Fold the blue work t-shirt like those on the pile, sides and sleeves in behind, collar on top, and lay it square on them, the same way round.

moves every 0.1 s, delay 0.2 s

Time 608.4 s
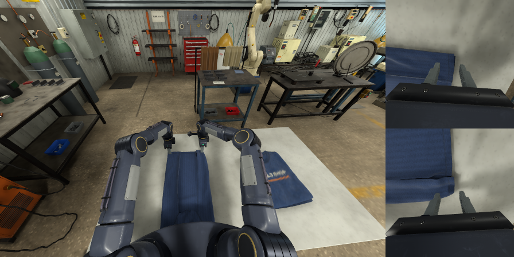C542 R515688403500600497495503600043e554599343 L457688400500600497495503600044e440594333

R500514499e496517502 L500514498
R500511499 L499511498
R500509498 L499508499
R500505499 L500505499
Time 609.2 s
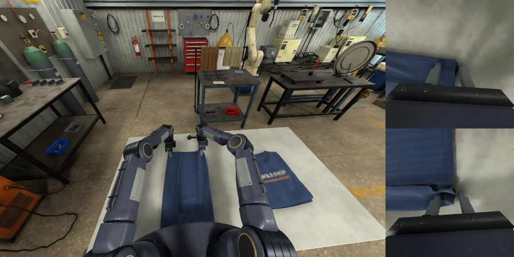C542 R514698402500600491495509600040e551608345 L457698399500600491495509600040e443606334

R500500496500500500490 L500500497500500500490
L500500496
R501500496500500500485 L500500496500500500489
R500500497 L500501496
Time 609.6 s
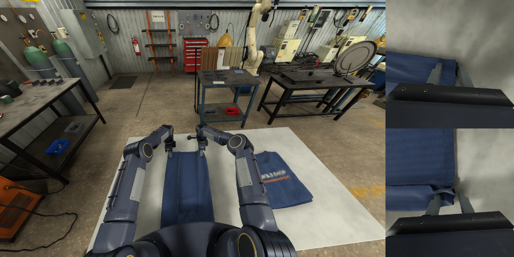C542 R514698401500600491495509599035e551608345 L457698399500600491495509599030e443605334

R500500497500500500494 L501501496501500500493
R500500496 L501500496
R501501496501500500495 L500501496500500500495
L500501496
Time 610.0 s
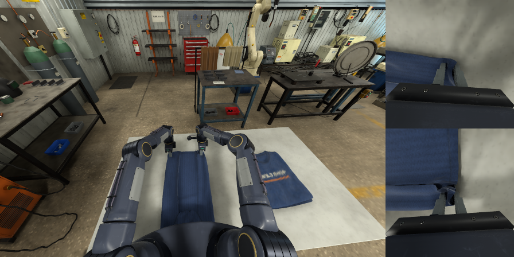C542 R514698400500600491495509599019e552607345 L457698398500600492495508600019e442603334

R501501497500500500493 L500501496500500500493
R500501496500500500493 L500501496500500500493
R501501495 L500502496
hold
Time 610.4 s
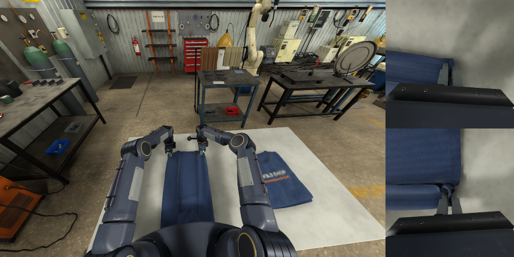C542 R514698400500600491495509600007e553607345 L457697397500600491495509600006e442602334

L500502497500500500495
hold
hold
hold
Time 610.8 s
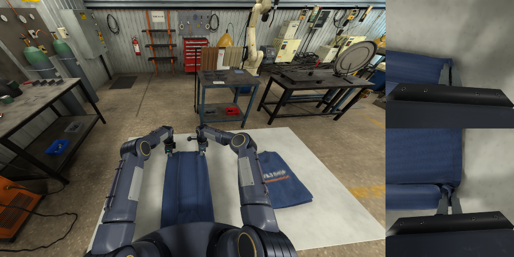C542 R514698399500600492495508600007e553606344 L457697396500600491495509600003e441601334

hold
R500498498 L500498497
R500494498501500500500 L500495497501500500500
R500489497503500500500 L500489496503500500500e494486497
R500483495504500500500 L500482495504500500500e492479495
R500478492504500500495 L500478493505500500500e493474494
R500476491505500500500 L501476491505500500500e495470491
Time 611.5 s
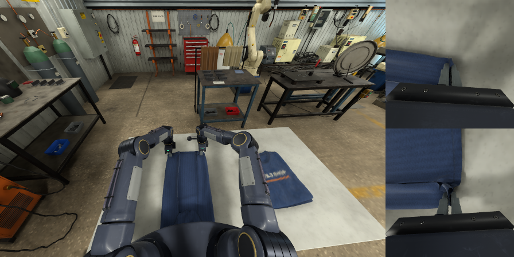C542 R514695398500600493495507600006e555603343 L458695395500600493495507600003e440598333

R501475488506500501500 L501475487505500501500e495468489
R501474484506500501500 L501474484505500501500
R501475481505500500500 L501475482506500500500
R501476480505500500500 L500475481506500500500
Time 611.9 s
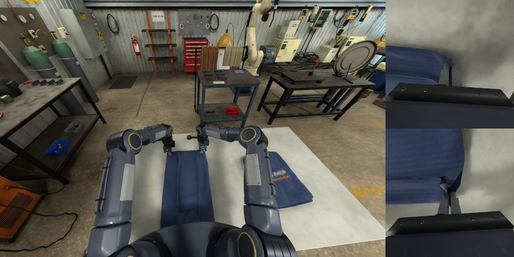C542 R515686395500600501495499600004e560591340 L458686392500600500495500600003e437584329

R500476480505500501500 L501476479505500500500
R501477480505500501500 L502478480505500500500
R501478480505500500500 L501478480505500500500
R501478479505500500500e509478485 L501477479505500500500
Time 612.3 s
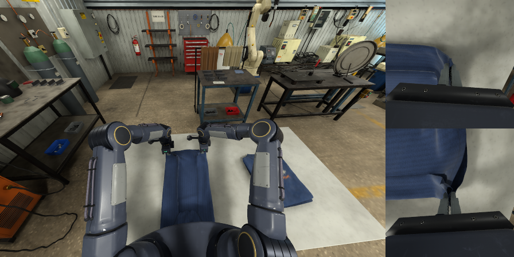C542 R515675387499600509495491599004e565578335 L458675384499600509495491600003e435568321

R501477479505500500500 L501477479505500500500
R502477479505500500500 L501478479505500501500
R501477479505500500500 L501478479505500501500
R501478479504500500500 L501478479505500500500
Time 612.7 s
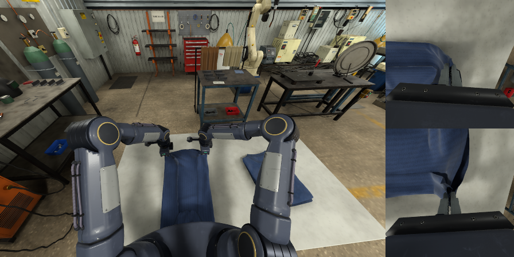C542 R516665378499598517495482598004e569564325 L459665375499598517495483598003e434554309

R501479478504500501500 L501478478505500500500e495481475
R501480478505500501500 L501479478504500500500
R501479478505500500500 L501479478504500500500
R501479477504500500500 L501479478504500501500
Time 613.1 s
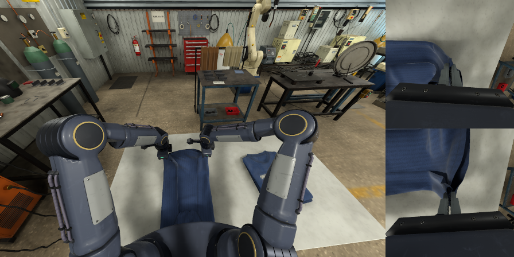C542 R516657370499597523496477597004e571557318 L459657367499597524495476597003e434547301

R501480477504500500500 L501480477505500501500
R501480477505500500500 L501481477505500500500
R501480476505499500500 L501480476505500500500
R501481476504499500500 L501480476504499500500
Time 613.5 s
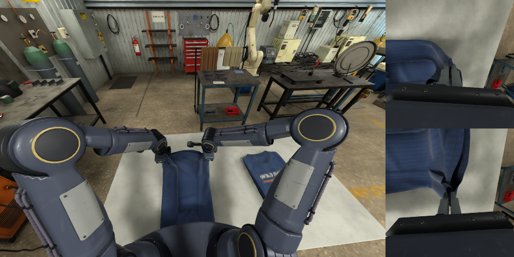C542 R517647360498595531496469595004e572546305 L460647357498595531496469595003e432538286

R501481476504500500500 L501481476504499500500
R501482476504500500500 L501482476504500501500
R501483477504500500500 L501483477504500501500
R501484479504500500500 L501485478504500500500
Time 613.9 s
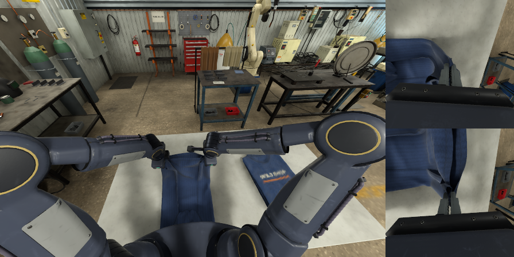C542 R517639350498593537495463593004e573540292 L460639347498593537495463593003e429533273

R501487481504500501500 L501487481503500500500
R501489484 L501489484503500500500
R501492488502500500500 L501492488
R500494492 L500495492502500500500
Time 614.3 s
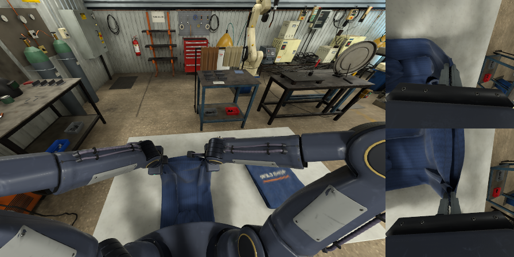C542 R517633342498591542495458591004e574537283 L461634339498591542495458591003e426532265

R500497495 L500497496
hold
hold
hold
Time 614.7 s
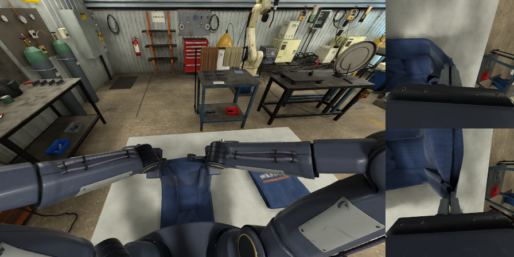C542 R518631339498590543495457590004e574536278 L461631336498590544495456590003e424532260

hold
R500499499501500500500
hold
hold
R500499500 L500499500
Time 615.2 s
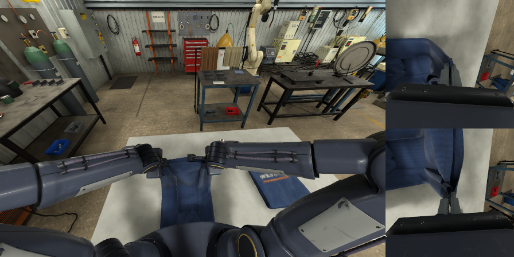C542 R518631339498590543495456590004e574536278 L461631336498590544495456590003e424532260

R500499501 B499500500
R500500502 L500499501 B498500500
R500500501 L500499501 B497500500
R500499502 L500499502 B496500500
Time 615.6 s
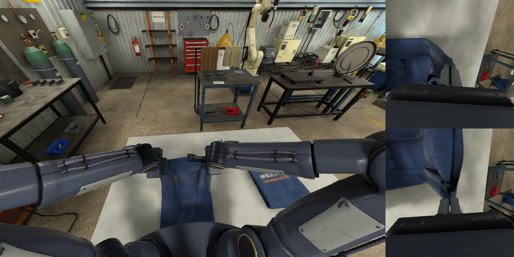C542 R517631339498590544495456590004e574536278 L461631336498590544495456590003e424532260

R500499503 L499500503 B495500500
R500499504 L499500504 B495500500
R499499505 L499499505 B495500500
R499499505 L500499506 B494500500
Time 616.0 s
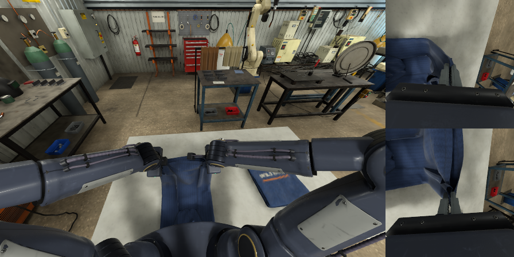C542 R517631341498590544495456590004e574536279 L461631338498590544495456590003e425532261

R499499506 L500499506 B493500500
R499499506 L499499506 B492500500
R499499507 L499499507 B492500500
R499499508 L499499508 B492500500
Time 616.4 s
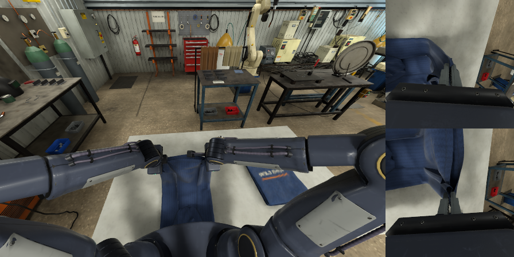C542 R517631343498590544495456590004e574536281 L460631340498590544495456590003e425532263

R500500509 L499499508 B491501500
R500500509 L499499509 B490501500
R499498509 L499499509 B489500500
R499498510 L499499510 B488500500
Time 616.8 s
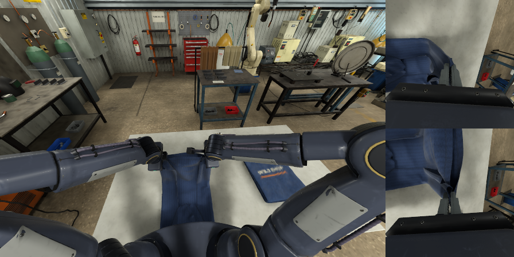C542 R517631347498590543495456590004e574537284 L460631344498590544495456590003e426532265

R499500511 L500499511 B488500500
R499499511 L499499511 B488500500
R498499511 L498500512 B487500500
R499499512 L499499512 B487500499
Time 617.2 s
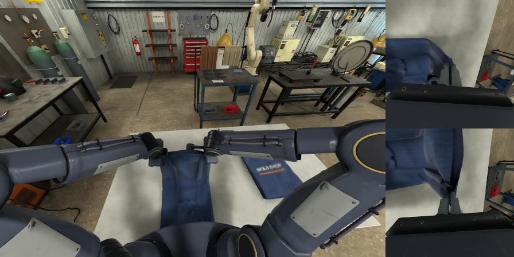C542 R516631353498590544495456590004e573539289 L460631349498590544495456590003e428533269

R499499513 L499499512 B486500499
R499499513e502506513 L499499513 B486501500
R498499513 L498499514 B485501500
R498499514 L498499514 B485500500
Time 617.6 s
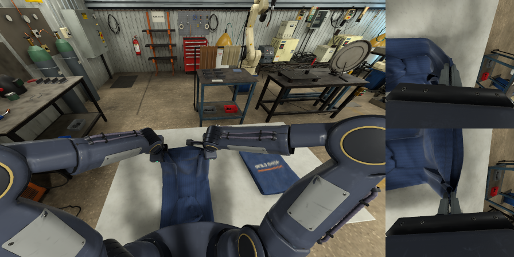C542 R516631357498590544495456590004e573540292 L459631354498590544495456590003e429533273

R499499514 L499499513 B485500500
R499500515 L499499515 B484500500
R498499515 L498499515 B484500500
R498498515 L498499515 B484500500
